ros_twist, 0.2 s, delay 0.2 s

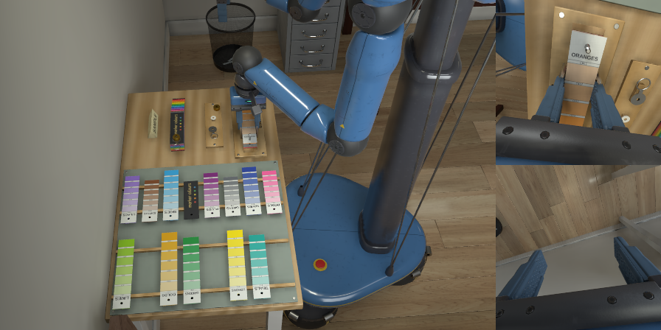R 448 -455 94, 0 0 -100, 0 100 0, 94. L 337 19 38, 0 0 -100, 99 13 0, 38. Base. Camera 260 1079 1121, 5 -64 -77, -100 -6 -1

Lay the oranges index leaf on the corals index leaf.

right_twist: {linear: {x: 0.000, y: 0.000, z: 0.000}, angular: {x: 0.00, y: 0.00, z: 0.00}}
right_gripper: {position: 0.094}
left_twist: {linear: {x: -0.001, y: 0.000, z: -0.008}, angular: {x: 0.00, y: 0.00, z: 0.00}}
left_gripper: {position: 0.034}
cmd_vel: {linear: {x: 0.000, y: 0.000}, angular: {z: 0.00}}
